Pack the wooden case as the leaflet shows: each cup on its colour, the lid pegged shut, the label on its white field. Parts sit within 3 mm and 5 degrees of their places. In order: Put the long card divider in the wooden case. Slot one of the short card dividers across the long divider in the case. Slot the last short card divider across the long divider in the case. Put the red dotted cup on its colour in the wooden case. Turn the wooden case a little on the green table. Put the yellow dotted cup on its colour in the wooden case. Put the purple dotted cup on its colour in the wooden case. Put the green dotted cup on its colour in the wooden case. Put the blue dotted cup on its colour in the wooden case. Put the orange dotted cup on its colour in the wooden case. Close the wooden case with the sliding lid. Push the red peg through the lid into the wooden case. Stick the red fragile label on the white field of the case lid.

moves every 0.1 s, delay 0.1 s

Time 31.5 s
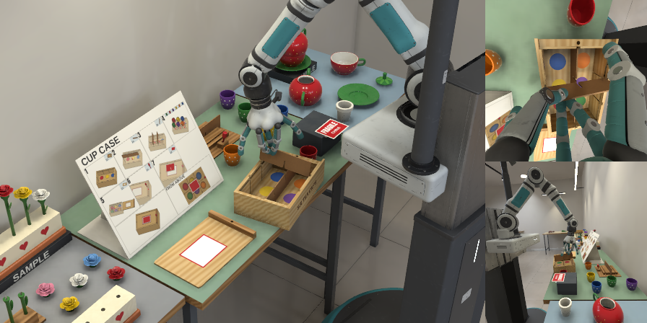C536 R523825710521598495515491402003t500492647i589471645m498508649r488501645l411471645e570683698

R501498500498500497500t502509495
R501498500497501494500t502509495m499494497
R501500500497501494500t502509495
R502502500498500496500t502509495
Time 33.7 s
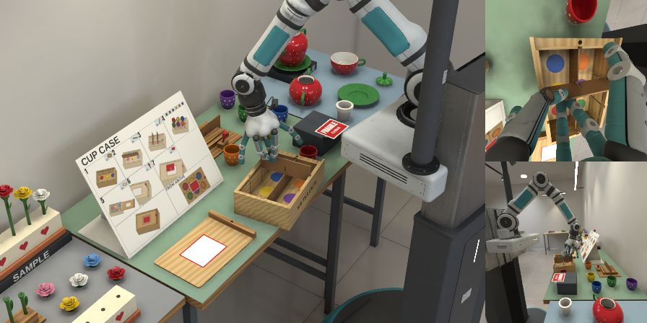C536 R523832710529595491514486402003t500492647i589471645m498508649r489501645l411471645e564690700

Rt502508496
Rt502509496
R501502500t502509495
R501506500t502509495
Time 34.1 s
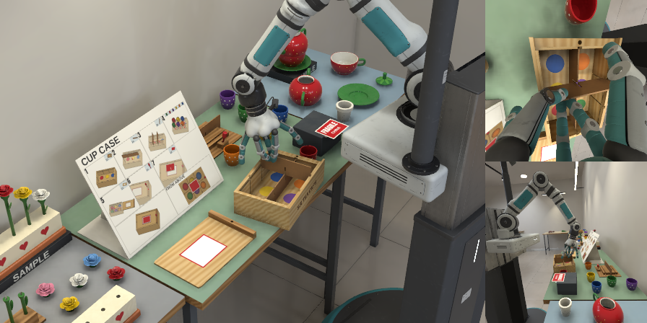C536 R523832710529595491514486402003t500492648i589471645m498508649r489501645l411471645e564690700

R501509500t502508495r508494495
R501510500t502508495
R502511500t502508495
R502511500501500501500t502508495r509493494
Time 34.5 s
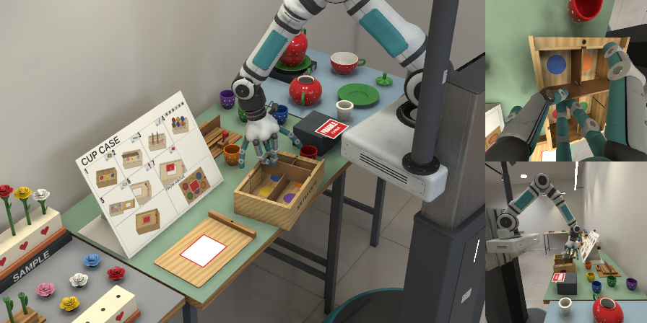C536 R523836710529595491514486402003t500492647i589471645m498509649r488501645l411471645e561692701

R502510500502501502500t502508495
R502510499502500504500t502508496r509494495
R502509499502500505500t502508496
R502507500502500504500t501506497m499495498r506495496
